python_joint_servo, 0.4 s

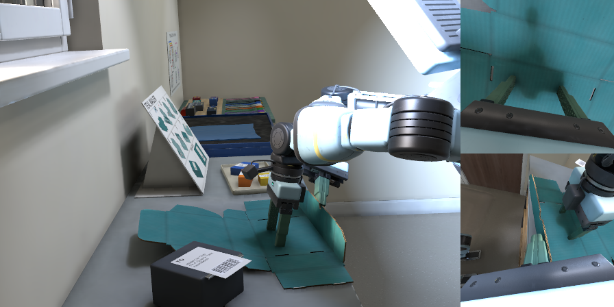R joints 130 49 -98 124 -95 33 -24, 488 -41 875, 26 74 -62, 91 3 42, 0. L joints 142 10 -110 79 -80 73 -113, 605 29 837, 19 1 -98, 3 -100 0, 85. Torso joints 278. Base. Camera 788 1132 1282, -8 -97 -23, -99 9 -4
right.servo_j([2.278, 0.851, -1.716, 2.162, -1.666, 0.574, -0.426])
right.gripper.move(0.000)
left.servo_j([2.474, 0.180, -1.926, 1.374, -1.398, 1.272, -1.968])
left.gripper.move(0.085)
torso.move(0.278)
base.move(0.000, 0.000, 0.000)

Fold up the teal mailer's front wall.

right.servo_j([2.282, 0.725, -1.666, 1.868, -1.314, 0.776, -0.637])
left.servo_j([2.458, 0.168, -1.938, 1.364, -1.400, 1.274, -1.977])
